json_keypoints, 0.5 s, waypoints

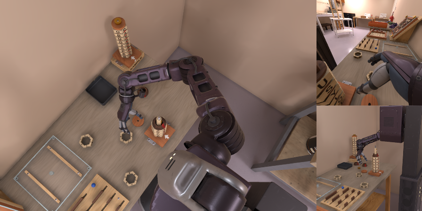R 353 -92 127, -58 5 -81, 7 100 1, 72, tips 12 -3 105, 20 81 106, 5 81 106, -8 34 55, -18 33 49. Base. Camera 126 27 1083, 20 -25 -95, -79 -61 0
{"arm": {"points": [423.5, -97.8, 223.9, 349.9, -137.6, 126.4, 356.6, -46.2, 127.1], "thumb": [12.2, -3.0, 104.6], "index": [20.4, 81.3, 105.6], "middle": [5.4, 81.3, 105.5], "ring": [-8.3, 33.5, 55.5], "little": [-18.1, 33.0, 49.2]}, "base": [0.0, 0.0, 0.000]}

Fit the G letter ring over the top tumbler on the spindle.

{"arm": {"points": [443.2, -28.7, 146.2, 381.6, -84.2, 48.1, 368.4, 6.7, 47.9], "thumb": [12.3, -3.0, 104.6], "index": [20.3, 81.5, 105.6], "middle": [5.3, 81.5, 105.5], "ring": [-8.3, 33.9, 55.3], "little": [-17.9, 33.0, 49.6]}, "base": [0.1, 0.1, 0.000]}
